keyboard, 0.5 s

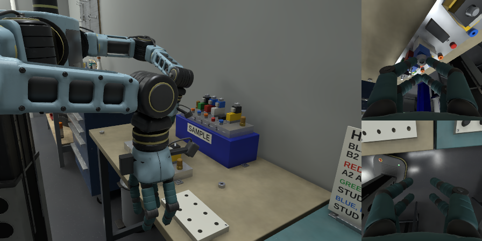R -46 298 382, 0 100 0, 47 0 -88, 32, tips 19 -24 131, 19 24 131, -19 24 131, -19 -24 131. L -72 319 886, -34 93 13, -37 -1 -93, 15, tips 19 16 130, 19 -16 131, -19 -7 127, -19 6 127. Base. Camera 1288, 1 30 95, 100 -2 0

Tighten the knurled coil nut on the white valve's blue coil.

R> x1 L> d15 w6 e64 x15
